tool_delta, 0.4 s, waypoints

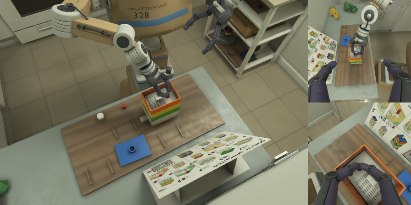R 49 811 509, 51 85 -15, -30 0 -95, 0, tips 0 -9 144, 0 7 144. L 143 586 592, -60 75 -28, -43 0 90, 112, tips 0 65 146, 0 -64 147. Base. Camera 988, -1 87 49, 100 1 0

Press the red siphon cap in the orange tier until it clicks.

R490498514500500500525t500489502i500514503 L500502499500500500501i500500500 B500500500
